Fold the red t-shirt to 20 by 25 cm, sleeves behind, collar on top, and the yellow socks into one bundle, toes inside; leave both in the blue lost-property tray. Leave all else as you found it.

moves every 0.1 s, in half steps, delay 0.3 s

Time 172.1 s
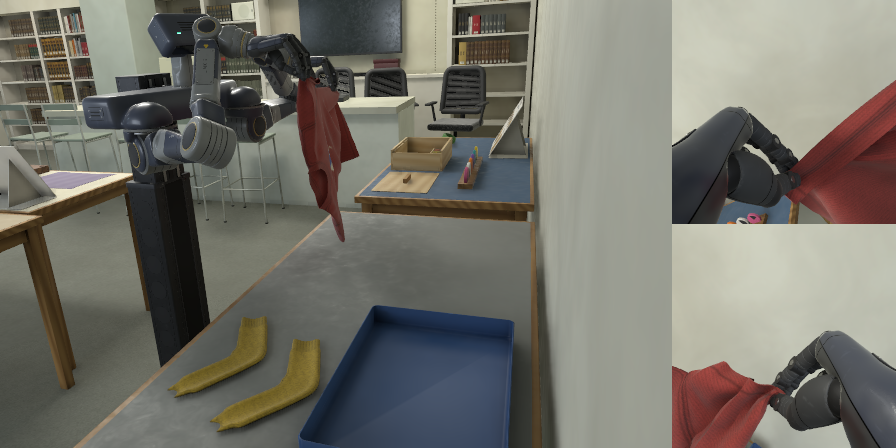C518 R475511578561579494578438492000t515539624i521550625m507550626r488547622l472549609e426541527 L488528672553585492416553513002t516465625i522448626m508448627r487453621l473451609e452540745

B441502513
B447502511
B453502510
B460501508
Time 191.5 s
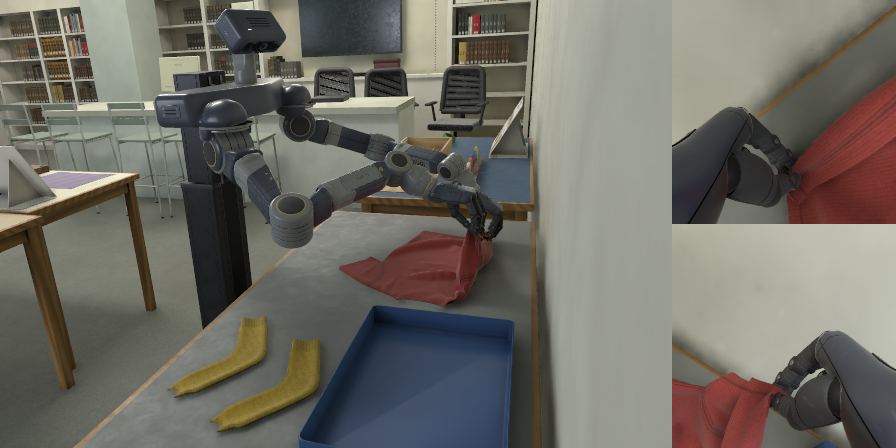C518 R575603552539591488587459473000t515539624i521550625m507550626r488547622l472549609e469583518 L605639628500600500405500532001t516466625i522449626m508449627r487453621l473451609e528581697

R471522516498506498500
R471524516500506498500
R471526516499506496500
R471528516497506496500
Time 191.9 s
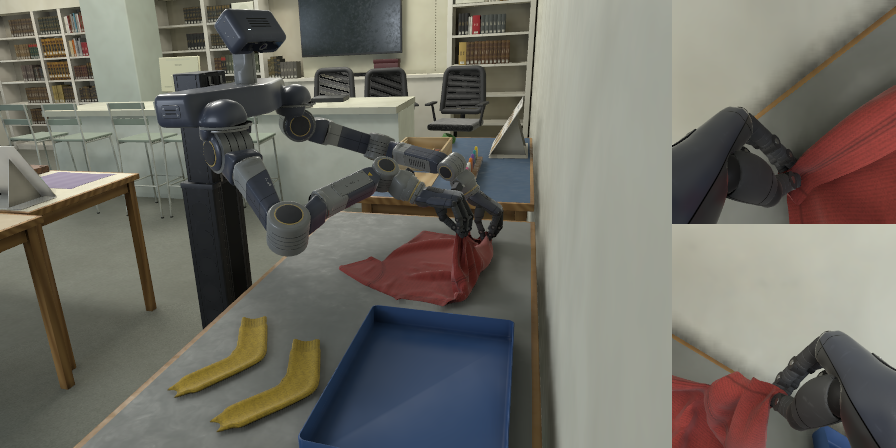C518 R568607556542590485584456470000t515539624i521550625m507550626r488547622l472549609e467588519 L605639628500600500405500532001t516466625i522449626m508449627r487453621l473451609e528581697

R473528516497506496500e489520508
R473528516499506496500e489518508
R471530516499506496500
R471528516499506496500
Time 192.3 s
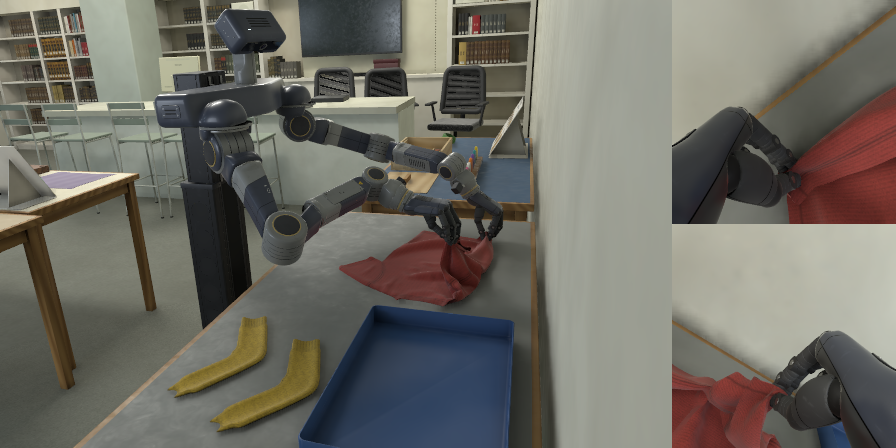C518 R562613559543588482582453466000t515539624i521550625m507550626r488547622l472549609e464594521 L605639628500600500405500532001t516466625i522449626m508449627r487453621l473451609e528581697

R473526516500506498500
R472526514498504498500
R473526516497504496500
R474526514497504496500
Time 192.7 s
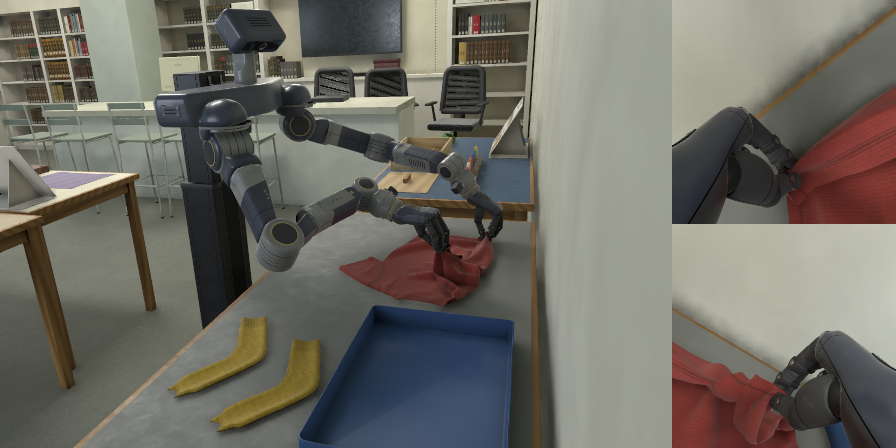C518 R556619562545587479579451463000t515539624i521550625m507550626r488547622l472549609e461599523 L605639628500600500405500532001t516466625i522449626m508449627r487453621l473451609e528581697

R474526514497504496500e489514508
R472526514e491512506
R472526514500504498500
R474526514499504496500
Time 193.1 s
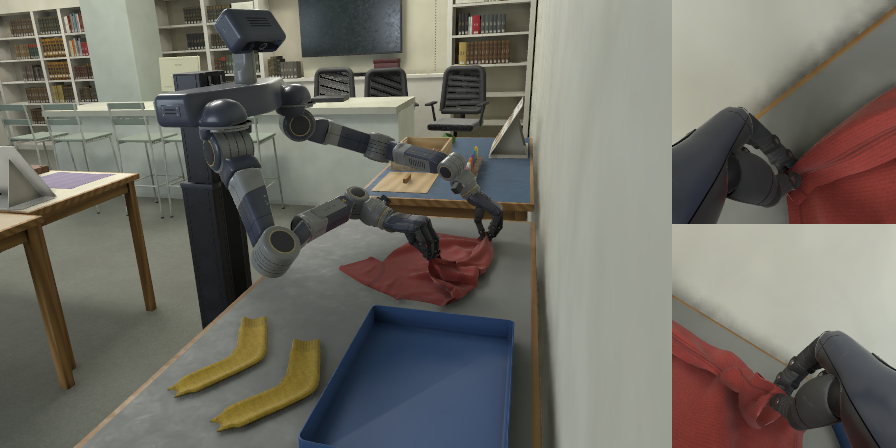C518 R551625565546586476576448462000t515539624i521550625m507550626r488547622l472549609e458603526 L605639628500600500405500532001t516466625i522449626m508449627r487453621l473451609e528581697

R476526513497504496500
R478526513
R480522510500502498500
R483516508500502498500
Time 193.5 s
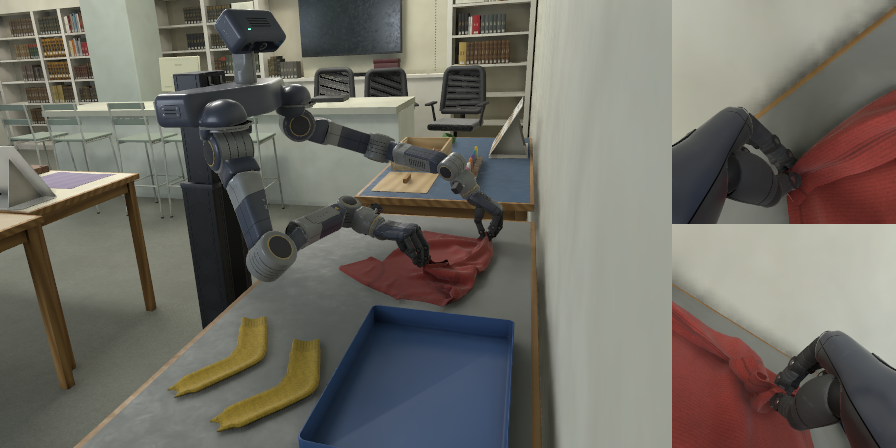C518 R546631568548584474574446460000t515539624i521550625m507550626r488547622l472549609e455607528 L605639628500600500405500532001t516466625i522449626m508449627r487453621l473451609e528581697

R489510504500502498500 L498498500
R495506503
hold
hold
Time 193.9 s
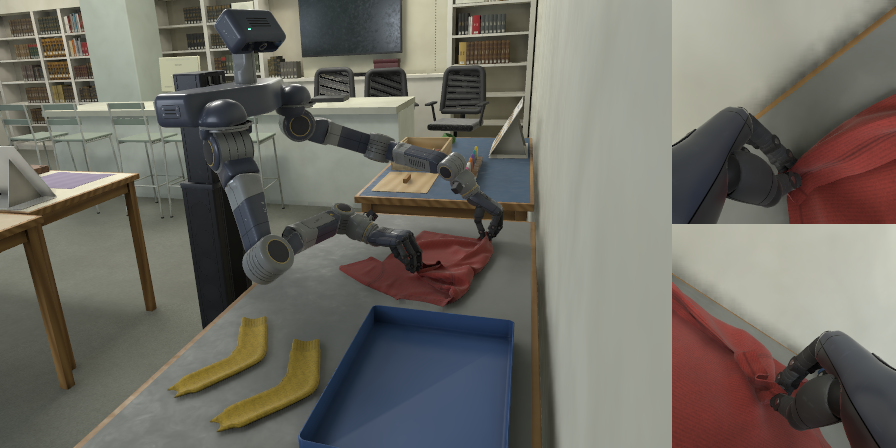C518 R542635570548583473573445459000t515539624i521550625m507550626r488547622l472549609e453610530 L605639628500600500405500532001t516466625i522449626m508449627r487453621l473451609e528581697

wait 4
Rt504527487i499485493m498491495r500502500l500502501 Lt503467485i497518492m497510494r500498501l499498501
R496498501t502511495i500499498m497501498r499510501l498509502 Lt501483493i499504497m497500497r500492501l498491502
R494500501t500492500i501514501m497514499r500515500l499519501 Lt499503498i499488500m497487499r499480502l498485501
Rt501485501i501517501m498518500r500517500l500521500 Lt499510499i499483500m499487499r500480500l500483500
R496500503t501481502i501517500m499517500r501510499l502514499 L498500500t499513500i499483500m499486499r500485500l501489499
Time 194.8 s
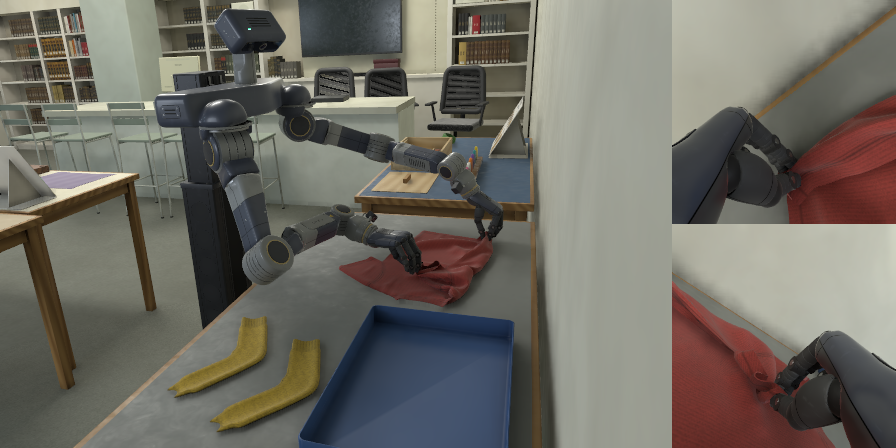C518 R542636571549583473572444459000t515539624i520550625m507550626r488548622l472549609e452610530 L605639628500600500405500532002t516466625i522449626m507448626r487453621l473451609e528581697

Rt500489501m500509500r500509500 Li499489499m500491500r501494499l501493499
R496500503i500504499m500503500r500505500 Lt500504500i500497499m500495500l501495499
L500498498
R496500503t500501500i500499500
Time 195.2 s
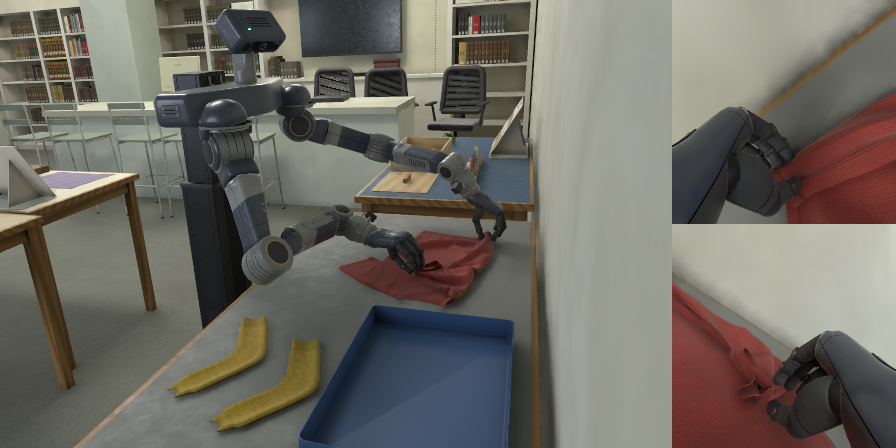C518 R541636571549583473572444459024t515528624i521566626m504567625r488565622l471570610e452610531 L605639628500600500405500532023t515472624i521434626m504435625r487432622l472433610e528581697

R496500503 Lm500501500
R496500501
hold
hold
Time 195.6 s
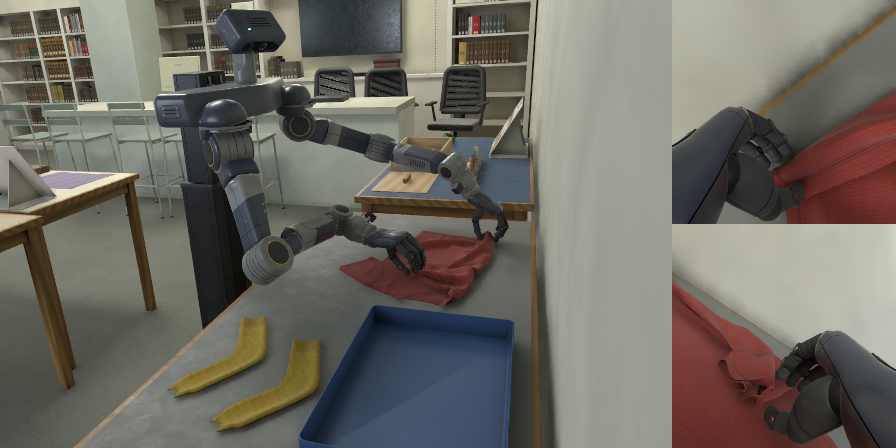C518 R541636572549583473572444459032t515524624i521570625m504570625r488570622l472572609e452610531 L605639628500600500405500532031t515476624i521430625m504430625r488431622l472429609e528581696

hold
R494494501 L498490500e504488499
R487488505 L500478500
R481482508 L502464500
R476478511e504500499 L500456500
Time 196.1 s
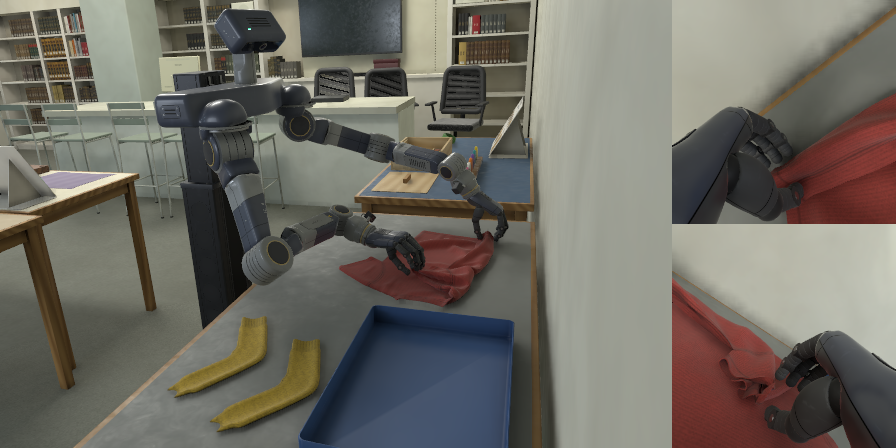C518 R541637572549583473572444459030t515525624i521569625m504570625r488570622l472572609e452611531 L605639628500600500405500532031t515476624i521430625m504431625r488431622l473428609e528581696

R470476514500502500500e504500501 L500456502
R469476517500504502500e504506509 L496462503
R469476519506508507500e506514521 L489468508500504500500
R470478521509512512500e513518534 L480476514500506500500
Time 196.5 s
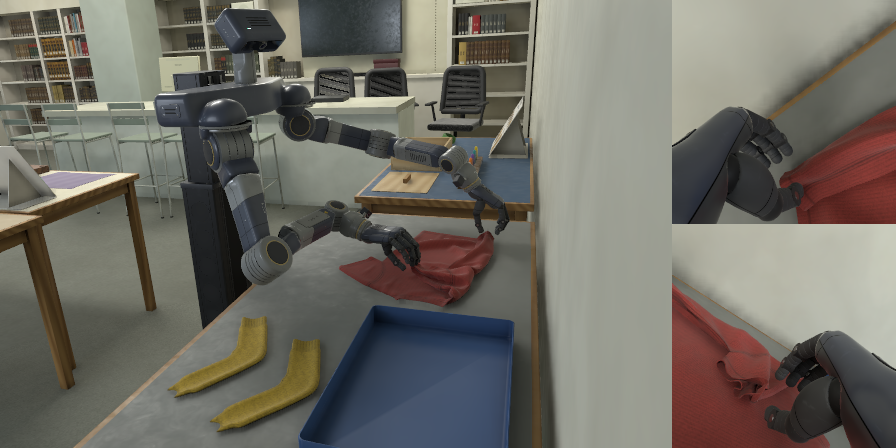C518 R537633573549583473572444459030t515525624i521569625m504570625r488570622l472572609e452610531 L606632628500600500405500532031t515476624i521430625m504431625r488431622l473428609e529577697

R470478525511514514500e519518541 L470482521500504500500
R471480526511516514500e522518547 L458484525500504500500
R471482526509516514500e517522554 L449486529500506500500
R471482526509516512500e512524559 L443488530500506500500
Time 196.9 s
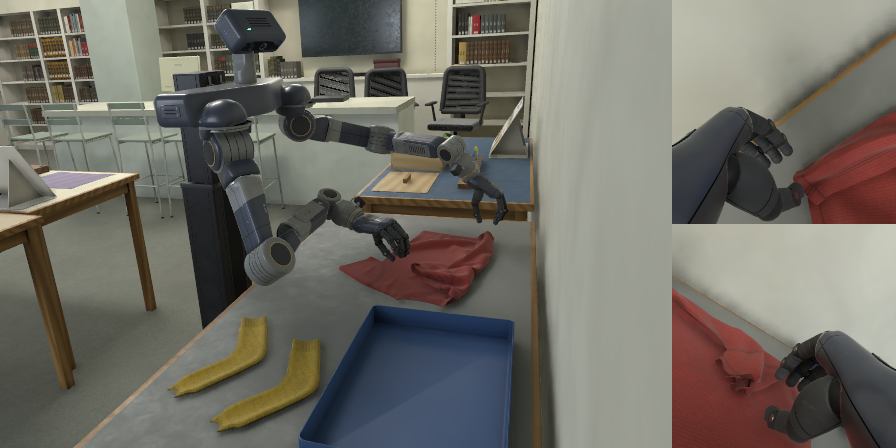C518 R531628577543586473572449453030t515525624i521569625m504570625r488570622l472572609e453613535 L604626630500600500406500534031t515476624i521430625m504431625r488431622l473428609e529574701

R473484526511516512500e507524564 L439490531500506502500
R475486526511514512500e492530577 L441492531500506502500
R476492523511512512500e471534586 L450494525
R479496517508512511500e463530585 L457496519500504500500
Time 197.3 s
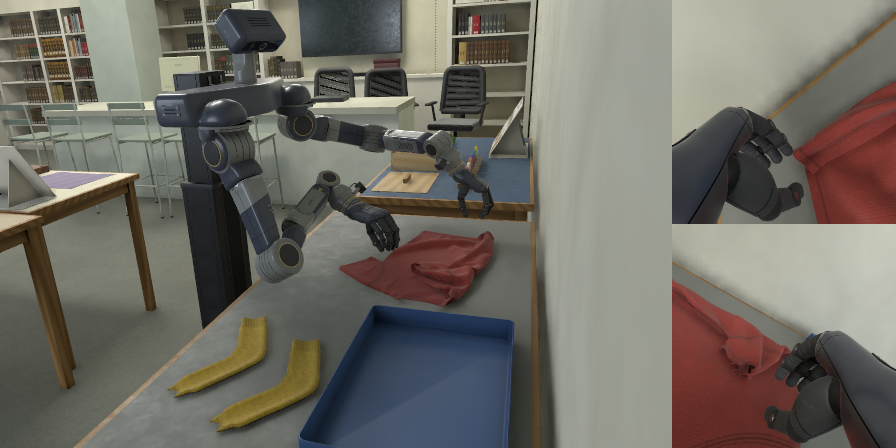C518 R525625583532592476571460442030t515525624i521569625m504570625r488570622l472572609e457617547 L595623635501600500407501537031t515476624i521430625m504431625r488431622l473428609e523575711

R480498512508512509500e464524581 L462496516500504500500
R480500512508512507500e466518572 L464500516500504502500
R480502512509512506500e469510566 L462502516500504502500
R480502512509510506500e470506563 L462502516500504500500
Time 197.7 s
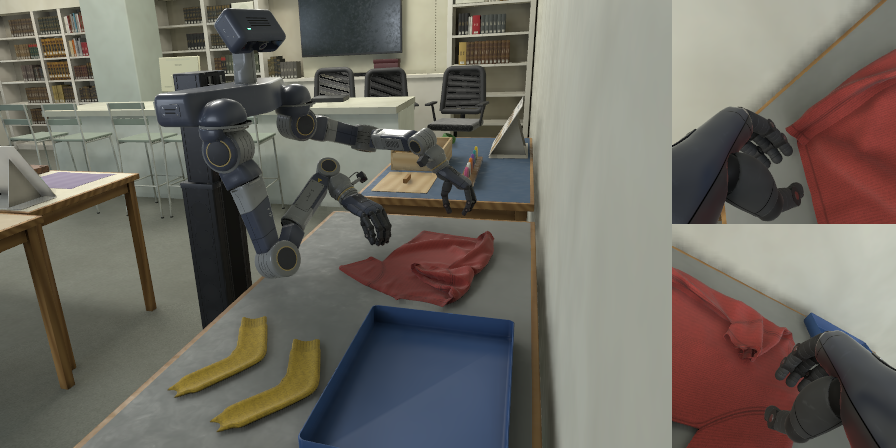C518 R519622589520596481567473431030t515525624i521569625m504570625r488570622l472572609e452624564 L583622642500600500409500541031t515476624i521430625m504431625r488431622l473428609e517576720

R478502513509512506500e470502561 L462504514500506500500
R476504513510512508500e472498561 L460506514
R476508513512514508500e472496561 L457510517500504500500
R475510515512514508500e471494559 L453512518500506500500
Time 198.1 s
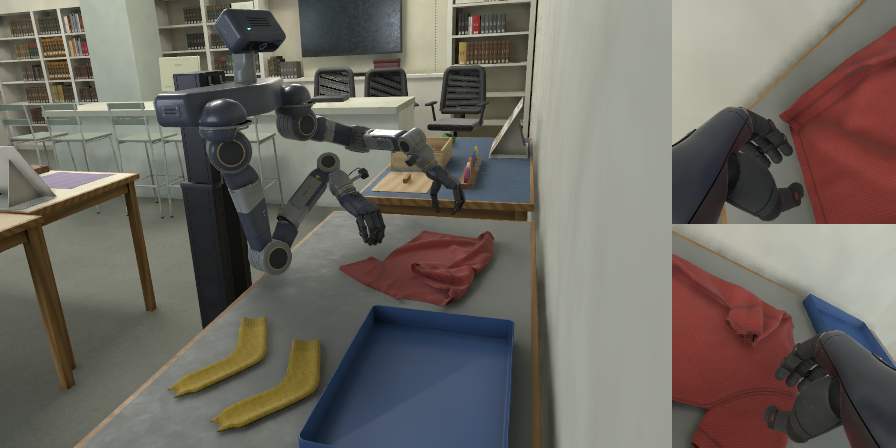C518 R515623592513598486563481424030t515525624i521569625m504570625r488570622l472572609e445627579 L575622646500600500410500543031t515476624i521430625m504431625r488431622l473428609e511578725

R477510515512514508500e474490552 L455514518
R478512511510512508500e478490543 L460512514500504500500
R483512508508510507500e484492530 L469510508
R487508505507506505500e490494520 L478508504502504502500
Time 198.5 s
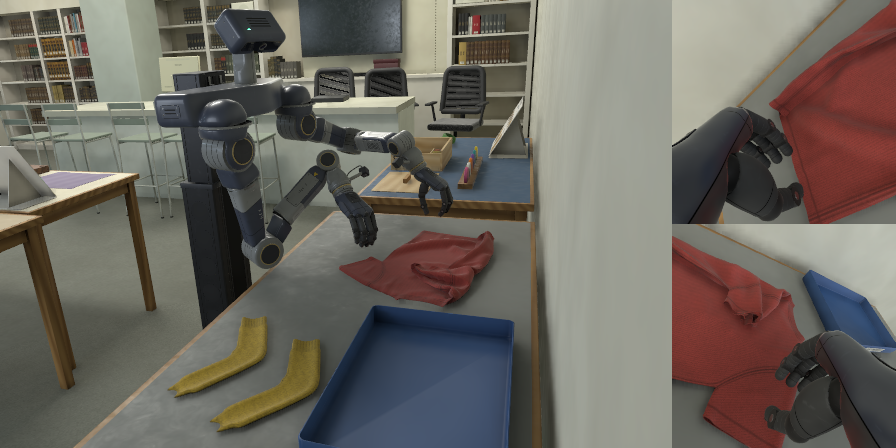C518 R510625595506600493556491417030t515525624i521569625m504570625r488570622l472572609e439626592 L566624649500600500412500547031t515476624i521430625m504431625r488431622l473428609e504580730

R492504502505504503500 L488504502
L494500501500500500500
hold
hold
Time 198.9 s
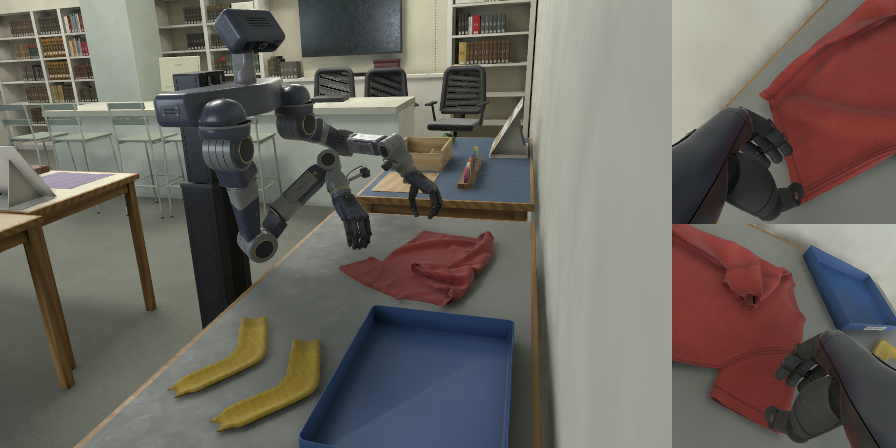C518 R506627598501600500550500413030t515525624i521569625m504570625r488570622l472572609e435624599 L559627652500600500413500549031t515476624i521430625m504431625r488431622l473428609e498581733

R498502498t500499500i500501500r500501500l500501500 L498504500t500501500i500499500m500498500r500498500l500498500
R498508500498498498500 L498510500500500498500
R496518501 L496516501
R496524503498496498500 L494522501499500496500
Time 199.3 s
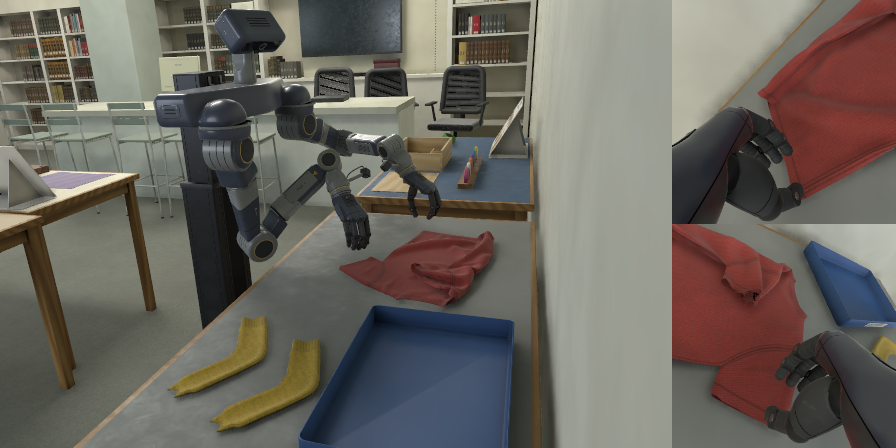C518 R506627598500600500549500413030t515525624i521569625m504570625r488570622l472572609e435624599 L559627652500600500413500549031t515476624i521430625m504431625r488431622l473428609e497582734

R496528503498496498500 L495526503497500496500
R496530503497496496500 L495528503497500496500
R496528503497496496500 L495528503499500496500
R496524501498496498500 L494526501499500496500e486510501
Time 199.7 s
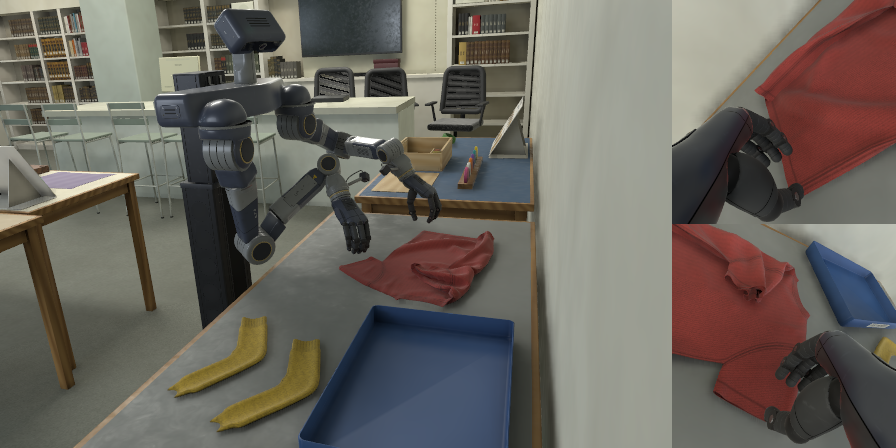C518 R505631598500600499550499414032t515524624i521570625m504570625r488571622l472572609e433625596 L559631653501600500413502549033t515477624i521430625m504429625r488429622l472427609e495584734

R496518501498498498500 L496518501e488506502
R498514500 L496510501500500498500
R498506500 L496506501
R498500498500498500500
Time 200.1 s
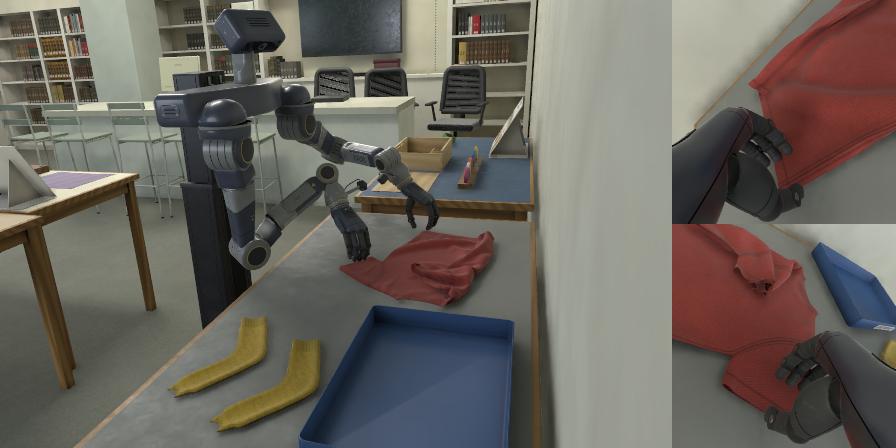C518 R505637599502600496553496415032t515524624i521570625m504570625r488571622l472572609e430627591 L558637653504600498413504549033t515477624i521429625m504429625r488429622l472427609e491588734

hold
hold
hold
hold
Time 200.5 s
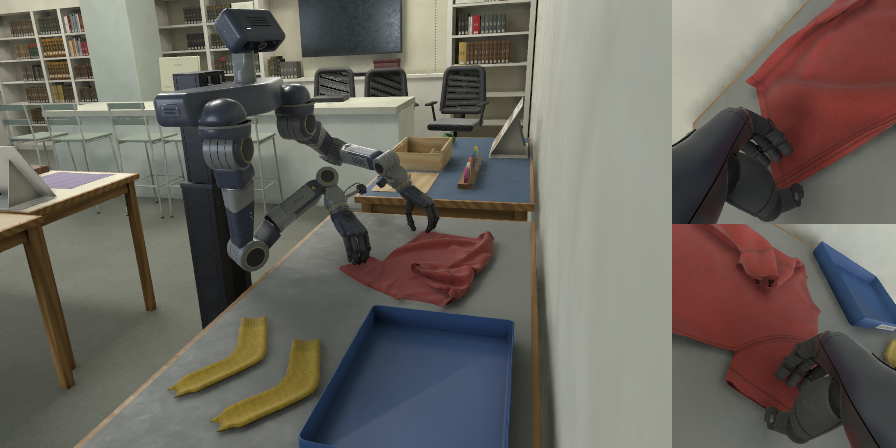C518 R505639599503600496553495415032t515524624i521570625m504570625r488571622l472572609e430627589 L558639654505600498413505549033t515477624i521429625m504429625r488429622l472427609e489589734

L500498498
hold
L498498498
R498500500
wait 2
R498500498 L498500498
R498504498 L498502498
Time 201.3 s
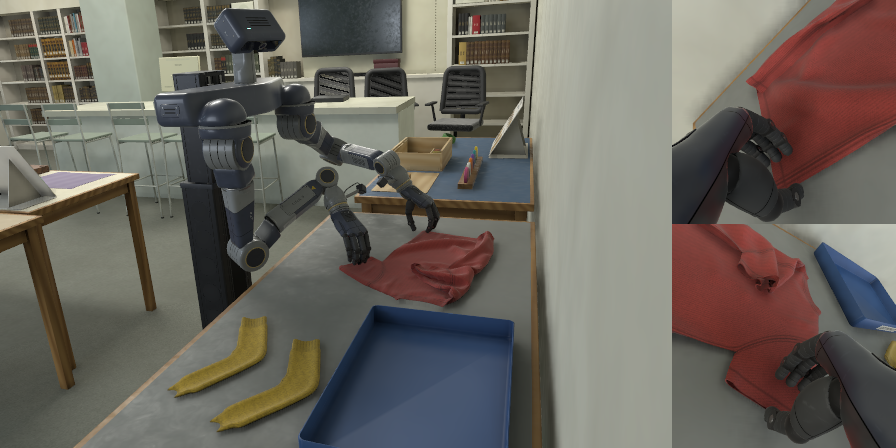C518 R505639599503600496554495416032t515524624i521570625m504570625r488571622l472572609e430627589 L558639654505600498413505549033t515477624i521429625m504429625r488429622l472427609e490589734

R498506498 L498506498
R498506498 L498506498
R498506498 L498506500
R498508498 L498506500
R498508498 L498506498
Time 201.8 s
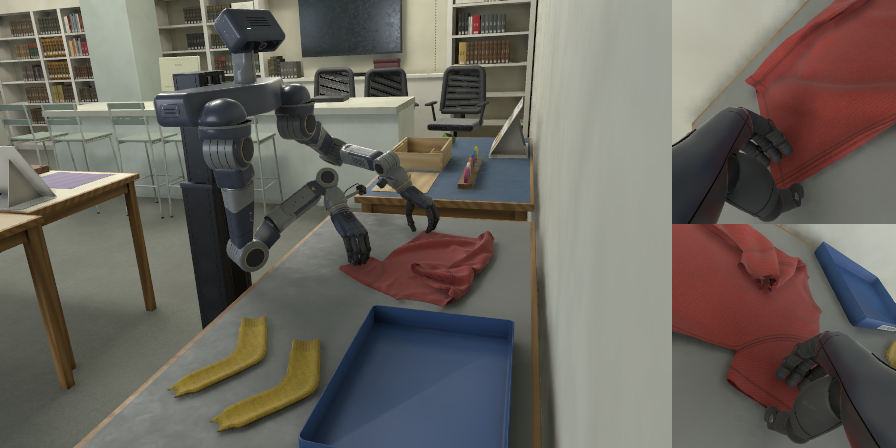C518 R505640599503600496554495416032t515524624i521570625m504570625r488571622l472572609e430627589 L558640653505600498413505549033t515477624i521429625m504429625r488429622l472427609e489589733

R498506500 L498506498
R498506500 L498506498
R498508498 L498506498
R498500498 L498498498t500500501
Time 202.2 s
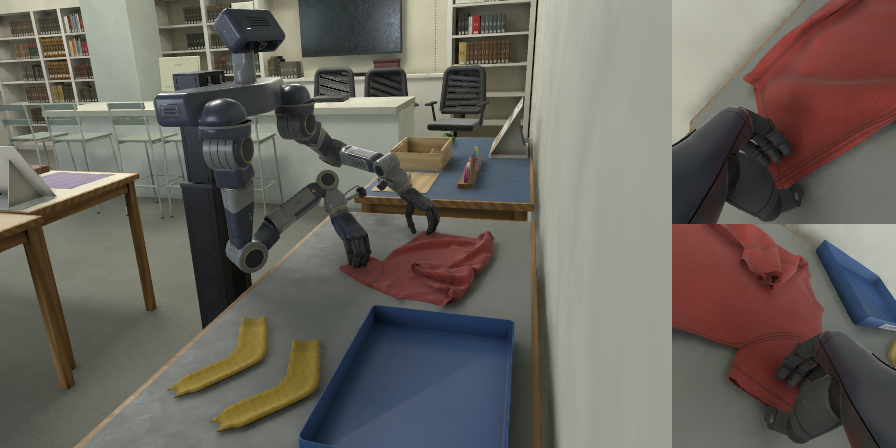C518 R505642599503600496554495416032t515524624i521570625m504570625r488571622l472572609e429627588 L558642654505600498413505549033t515477624i521429625m504429625r488429622l472427609e489590733

Rt500498501
Rm500501500 L500500498
hold
Rt500498500
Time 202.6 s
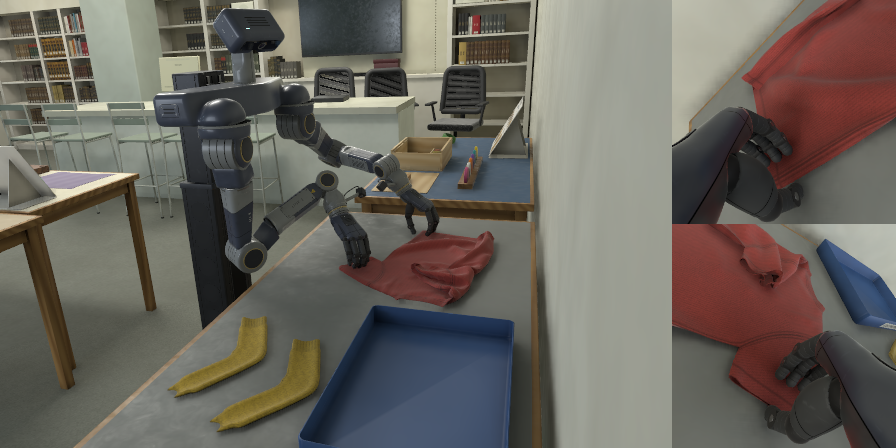C518 R505642599503600496554495416031t515525624i521570625m504570625r488571622l472572609e429627588 L558642654504600498413505549032t515477624i521429625m504429625r488429622l472427609e489590733

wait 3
R498504498 L498504498
L498506498
R498506498t499497501
hold
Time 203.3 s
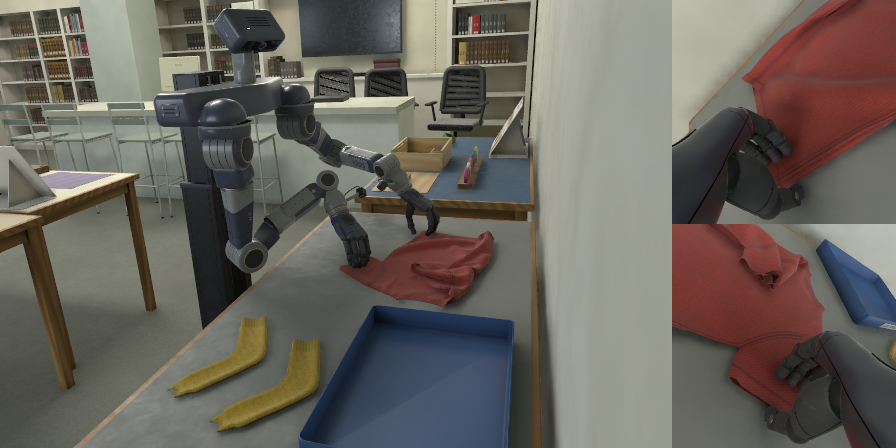C518 R505642599503600496554495416032t515524624i521570625m504571625r488571622l472572609e429627588 L558642653504600498413505549033t515478625i521429625m504429625r488429622l472427609e489590733

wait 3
R500506498 L500506500500500500500
R500506498500500502500 L500506500500500502500
Rt499496500
R498504498500502502500 L498506498500500502500
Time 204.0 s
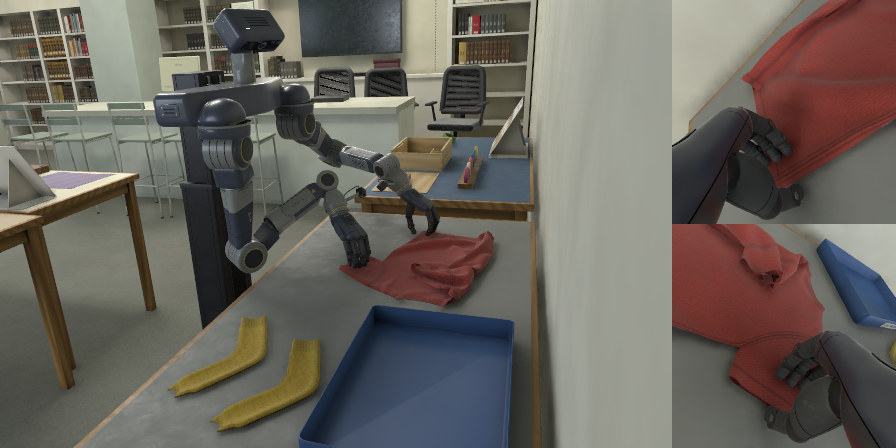C518 R505642599503600496554495416032t515524624i521570625m504571625r488571622l472572609e429627588 L558642653504600498413505549033t515477624i521429625m504429625r488429622l472427609e489590733

hold
R498504498500500500500t499496501
R498506498t499496501 Lt501499500
hold
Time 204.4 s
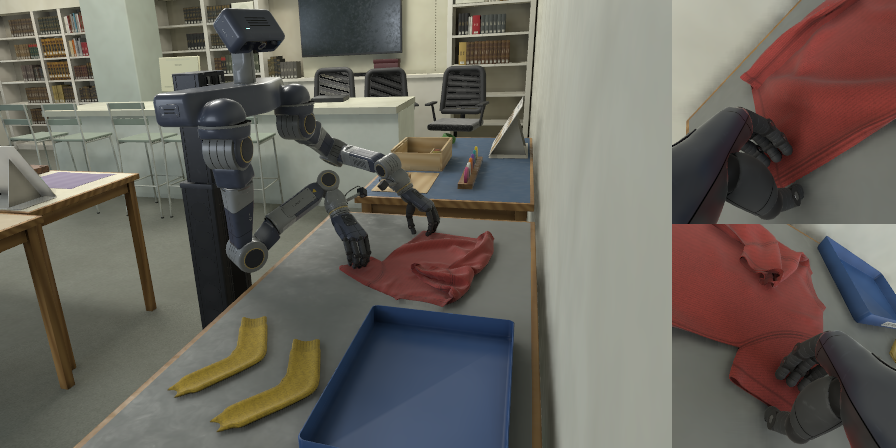C518 R505642599502600497553497415032t515524624i521570625m504571625r488571622l472572609e429627588 L558642653503600498413503549033t515477624i521429625m504429625r488429622l472427609e490590733

Lt502499500i500500501m500500501
hold
Rm500500501 Lt502500500
hold
Li500499500
R498506500500500502500
R498504500503498504500
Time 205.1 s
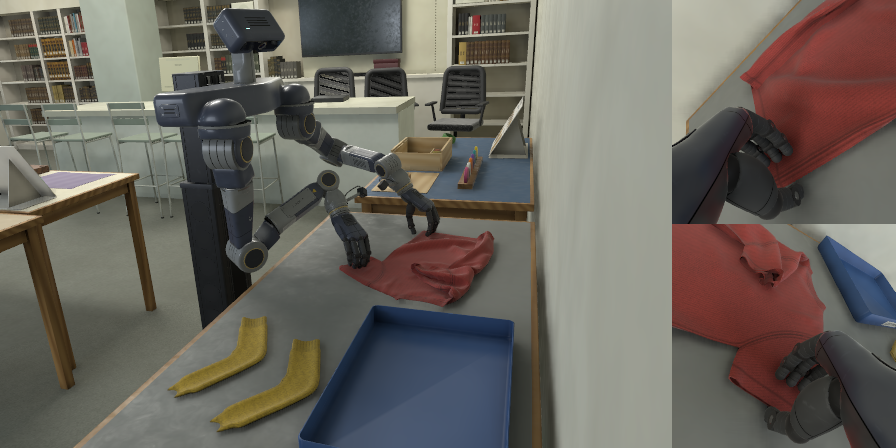C518 R505642599502600498553497415032t515523624i521570625m504570626r488571622l472572609e429627588 L558642653503600498413503550032t515477624i521430626m504429626r488429622l472427609e490590733

hold
R498506498
R498506498500500500500m501500500
Rt500499500i499500501
Rt500501500
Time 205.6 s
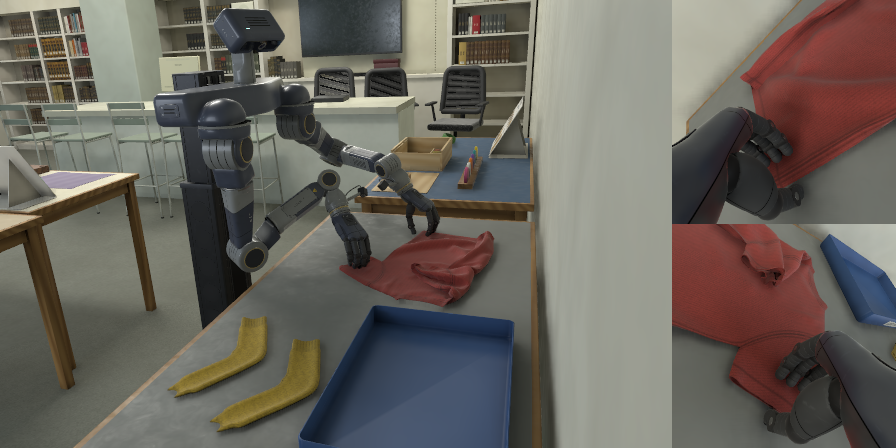C518 R505642599501600498554498416035t514521625i521570625m504570626r488571622l472572609e430627589 L558642653503600498413504550033t515477624i521430626m504429626r488429622l472427609e490590733

Lm500499500
Rm499500500 Li499499499
Rt500501500
Rt501502500
Li500499500
Rt501507500i501493500m500495500r500494500l500495500 Lt501495500i501503501m500505500r500506500l500506500
Lt500496500
R498504498t501507499i500492499m500495500r500494500l500495500 L500506498t500495500i500504500m500505500
Rt500507499i500492499m500495500r500494500l500494500 Lt500495500i500506500m500505500r500506500l500505500
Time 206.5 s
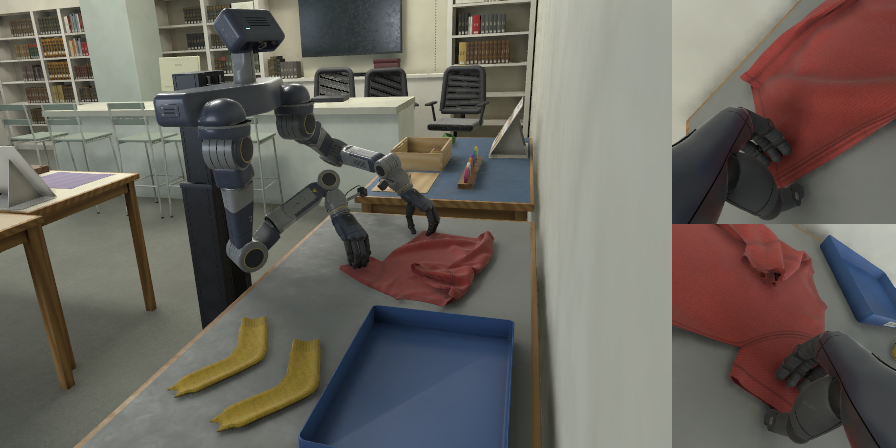C518 R505642599501600498554498416034t514521625i520570626m504570625r488571622l472572609e430627588 L558642653503600498413503550033t515477624i520429625m504429625r488429622l472427609e490590733

Ri500493500m500495500r500494500l500494500 Lt500495500i500506500m500505500r500506500l500504500
R498506500i500495500m500495500r500494500l500494500 L498506500502500500500t500494500i500505500m500505500r500506500l500505500
Rt500503500i500494500m500495500r500494500l500494500 Lt501493500i500506500m500505500r500506500l500504500
Rt500503500i500493499m500495500r500494500l500494500 Lt500492499i500506500m500505500r500506500l500504500
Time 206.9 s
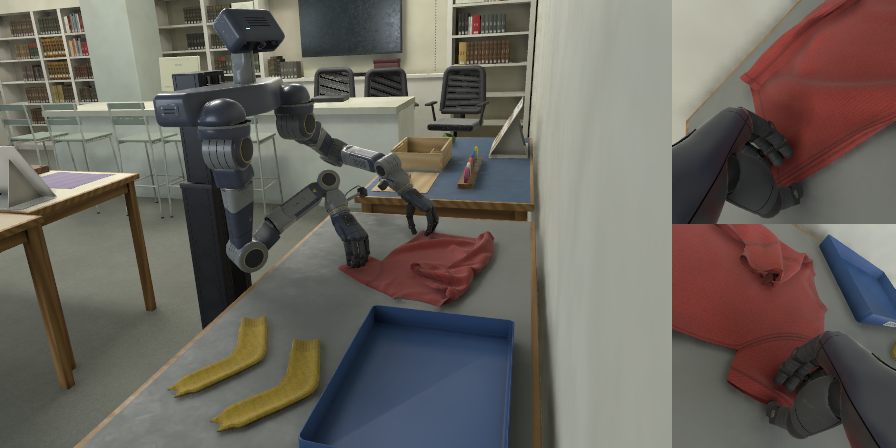C518 R505642599501600498554498416018t515530624i521562625m504563625r488562622l472565610e430627588 L558642653502600498413503550026t514476625i521434626m504435625r488437622l472434609e490590733

R498506500t500504500i500499499m500495500r500494500l500494500 L500506500t500491499i500506500m500505500r500506500l500504500
Rt500504500m500495500r500494499l501494500 Lt500491499i500506500m500505500r500506500l500504500
Rt500504500i500502500m500495500r500494499l501494500 L498504500t500494500i500506500m500505500r500506500l500504500
Rt500504500m500496500r500495500l501494500 Lt500495500i500507500m500505500r500506499l500504500
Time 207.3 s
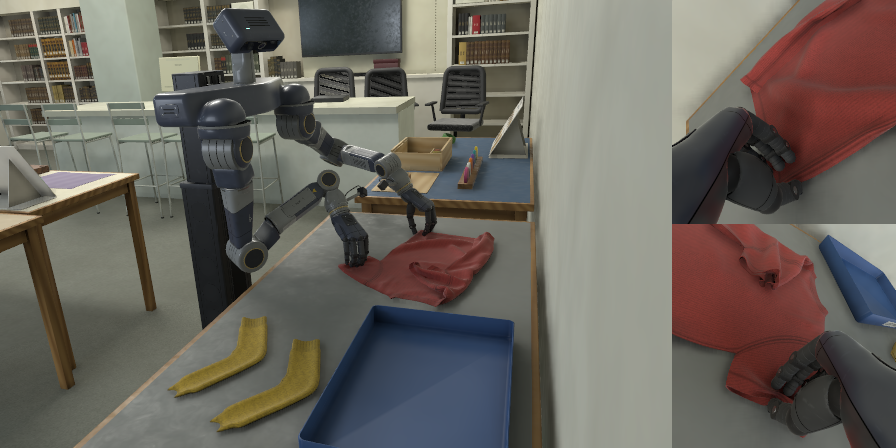C518 R505642599501600498554498416009t515533624i521556626m504557625r488555622l472557610e429627588 L558642653503600499413503550015t515471625i521441626m504442625r488444622l472439609e490590733

Rt500505500i500502501m500496501 L496506501t500495500i500507499m500505500l500504500
Rt500505500m500496500 L496508501t500494500i500508498m500505500l501505500
Rt500506500m500501500 Lt500493500m500506500r500501500l501505500
Rt500507500m500501500 Lt501492498m500502499l501505500
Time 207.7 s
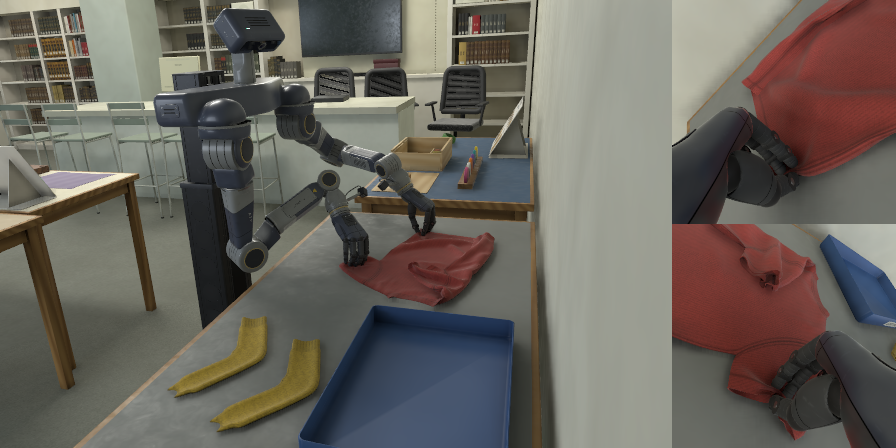C518 R505642599501600498554498416002t515537624i521557625m504552625r487548622l473550610e430627588 L558642653503600498413504550002t515464625i521446626m504447626r488451622l472444609e490590733

Rt500508499 Lt502478492i498513495m500506497l500503500
R500508498i500499500r500502500l500502500 Lt504466484i497520491m501510494
Rt501514494i500493498m501496498 L498506500t505462480i497522489m501512494
R499506496t503526488i499487495m501492497 Lt505462481
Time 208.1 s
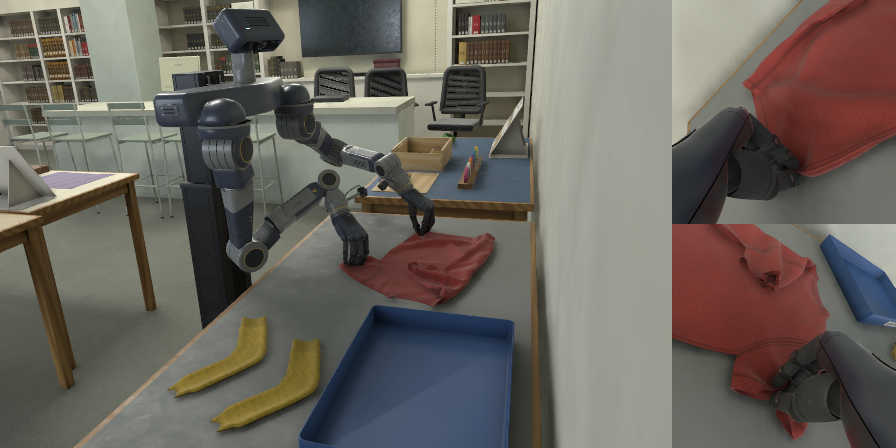C518 R505642599501600499554498416000t515541626i521558625m504553625r488547622l473549610e430627588 L558642653503600498413504550000t514463626i522449626m504449626r488453621l473450609e490590733

Rt504535481i499482492m501490495 L498508500
Lm503510495
hold
Rt504533482 Lt506464481
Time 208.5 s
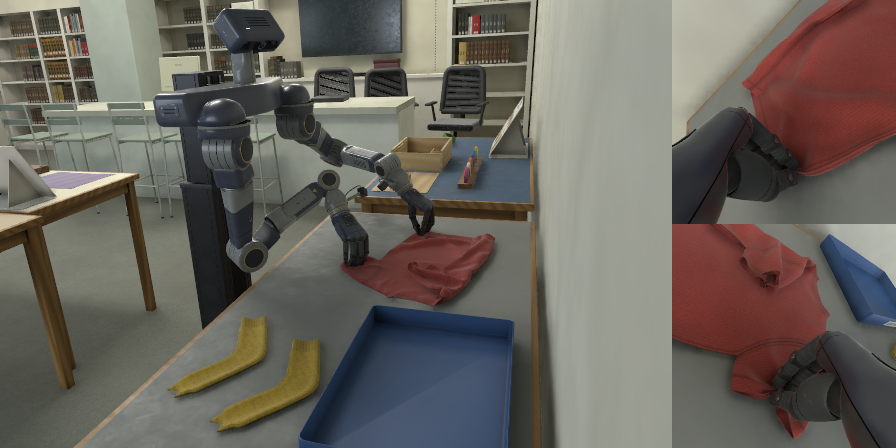C518 R505642599501600499554498416000t515543625i521556625m504552625r488549622l473551610e430627588 L558642653503600498413503550000t514461625i522449626m502450625r488453621l472451609e490590733

R500506500i497484493
R500508500
hold
R498506498
hold
hold
R498508498
hold
R498506498
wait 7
R501500496500498502500 L500504500500498502500
R507492492500496502500 L502500500
R514482489502492500500 L504494497
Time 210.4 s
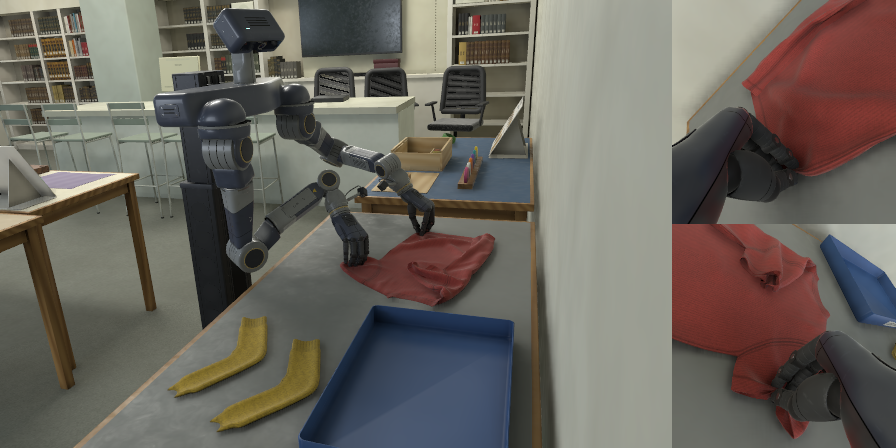C518 R505642599501600498554498416000t515544624i521556625m504552625r488549622l473551610e430627588 L558642653503600498413504550000t514461625i522449626m502450625r488453621l472451609e490590733

R518472486502490500500 L505488497500500502500
R521464483502488500500 L507482494
R525462483502486500500 L509480492502500502500
R529464482500484500500 L510482490
